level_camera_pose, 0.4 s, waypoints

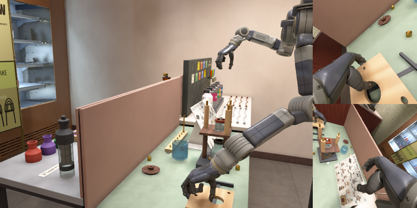R 419 84 1501, 0 100 0, -95 0 -32, 51, tips 16 13 125, 24 79 125, 7 80 125, -10 40 66, -22 39 59. L 157 490 765, 0 100 0, 93 0 -36, 58, tips 15 -10 125, 24 -84 125, 7 -84 125, -10 -40 60, -21 -40 54. Base. Camera 559, 0 21 98, 100 -1 0
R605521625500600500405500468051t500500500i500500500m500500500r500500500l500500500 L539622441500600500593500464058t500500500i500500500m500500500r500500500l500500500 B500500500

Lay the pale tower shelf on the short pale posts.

Rl501500499 L540608455500600500593500464044t501484498i499509499m500508498r500499497l500499498
